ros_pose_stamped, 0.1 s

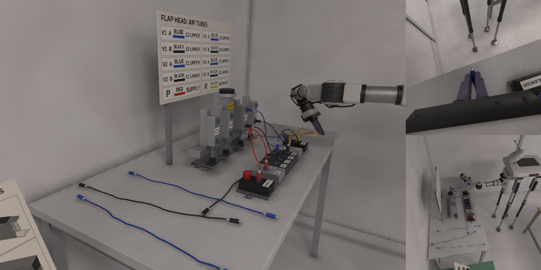R 669 -254 923, -57 8 -82, 14 99 0, 10. Base. Camera 469 1195 1300, 50 -82 -28, -85 -52 1
pose: {position: {x: 0.6686, y: -0.2538, z: 0.9234}, orientation: {x: -0.067, y: -0.952, z: -0.019, w: 0.300}}
gripper: {position: 0.0103}
base: {forward: 0.0000, left: 0.0000, turn_left: 0.000}

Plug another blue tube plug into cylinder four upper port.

pose: {position: {x: 0.6686, y: -0.2538, z: 0.9344}, orientation: {x: -0.066, y: -0.951, z: -0.019, w: 0.302}}
gripper: {position: 0.0000}
